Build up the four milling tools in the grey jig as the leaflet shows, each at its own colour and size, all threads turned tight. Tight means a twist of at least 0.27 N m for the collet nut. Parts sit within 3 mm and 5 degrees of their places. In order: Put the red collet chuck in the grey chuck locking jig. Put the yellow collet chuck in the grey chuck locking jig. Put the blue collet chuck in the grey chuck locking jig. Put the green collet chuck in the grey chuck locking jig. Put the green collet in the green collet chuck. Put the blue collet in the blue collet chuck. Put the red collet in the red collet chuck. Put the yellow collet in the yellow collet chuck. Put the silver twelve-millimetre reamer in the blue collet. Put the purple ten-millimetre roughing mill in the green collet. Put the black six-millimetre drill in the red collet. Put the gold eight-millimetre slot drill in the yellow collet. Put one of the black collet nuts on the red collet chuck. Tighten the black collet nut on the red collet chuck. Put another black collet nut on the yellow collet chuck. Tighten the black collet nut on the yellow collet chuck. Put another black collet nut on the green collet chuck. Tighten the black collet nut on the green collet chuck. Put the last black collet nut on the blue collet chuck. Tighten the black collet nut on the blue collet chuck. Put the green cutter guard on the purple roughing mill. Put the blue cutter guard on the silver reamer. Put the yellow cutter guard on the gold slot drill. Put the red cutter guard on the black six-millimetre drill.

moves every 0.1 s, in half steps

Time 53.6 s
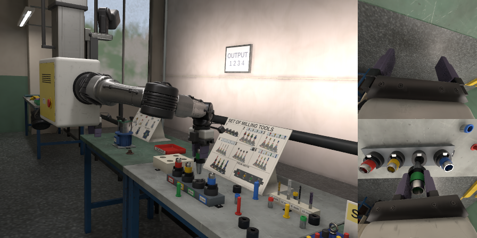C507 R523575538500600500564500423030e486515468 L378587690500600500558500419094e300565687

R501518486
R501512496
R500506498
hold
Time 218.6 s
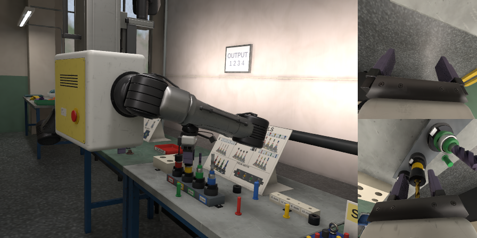C507 R513584555500600500481500402046e559538487 L428587598500600500562500421094e351565591

R500500500500450500500e504486503
R500500500500402500500
R502498500500384500500
R500500500500382500500e505472505
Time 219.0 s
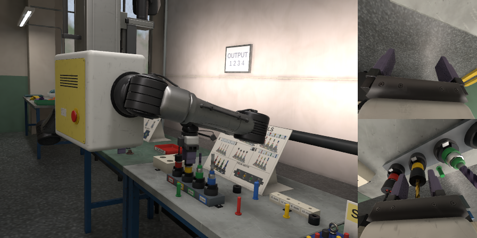C507 R513584555500600500537500407046e560535488 L429587598500600500562500421094e351565591

R500500500500382500500
R500500500500382500500
R500500502500382500500
R500500500500384500500
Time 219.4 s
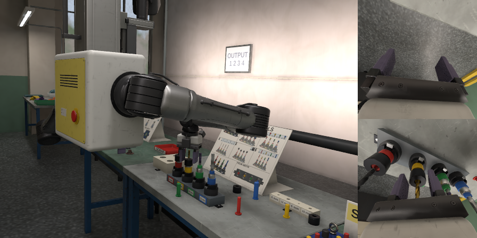C507 R513584555500600500595500469046e560530488 L429587598500600500562500421094e351565591

R500500500500382500500e503474505
R500500500500382500500
R500498502500382500500
R500500500498384500500
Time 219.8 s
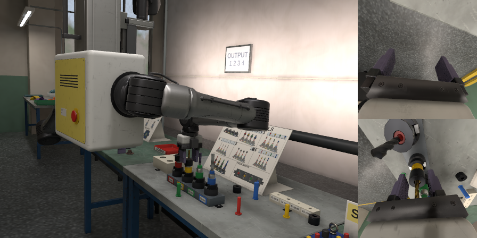C507 R513584555499600500585500553046e561525490 L429587598500600500562500421094e351565591

R500500500500382500500
R500500500500382500500e499480508
R500500500500382500500
R500498500500382500500
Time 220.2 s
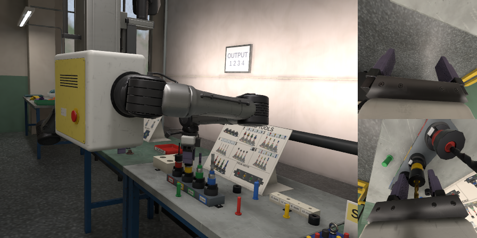C507 R513584555500600499514501599046e561522491 L429586598500600500562500421094e351565591

R498500500500382500500
R498500500500382500500e499482506
R500500500500382500500
R502498500500382500500
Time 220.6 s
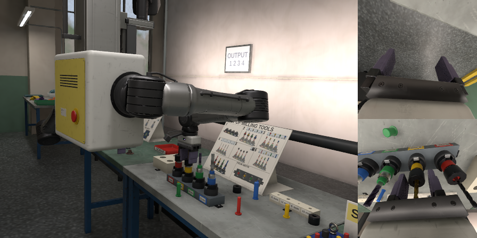C507 R513584555500600499433501574046e560519492 L428587598500600500562500421094e351565591

R500500498500382502500
R500500498500382502500e500488502
R500500500500382500500
R500500500502392500477
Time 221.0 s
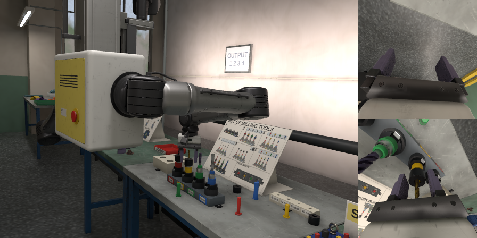C507 R513584555500600499400500496046e560516492 L429586598500600500562500421094e351565592

R500500500500432500500
R500500500500474500500
hold
hold
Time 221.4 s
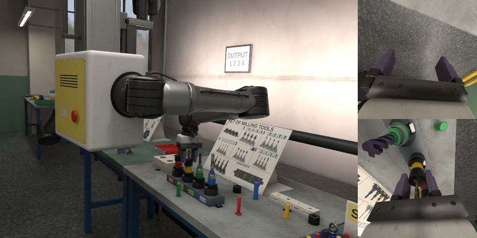C507 R513584555500600500406500465036e560516492 L429586598500600500562500421094e351565592

hold
R500500500500508500500
R500500500500546500500e500500500
R500500500500588500500
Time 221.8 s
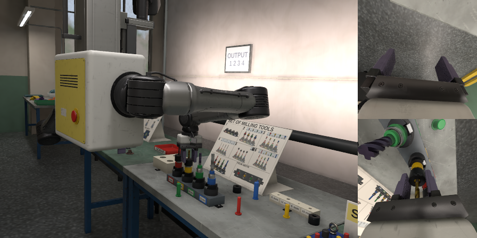C507 R513584555500600500402500479035e560516492 L429586598500600500562500421094e351565591

R500500500500608500500
R500500500500610500500e500508498
R498500500500610500500
R498500500500610500500
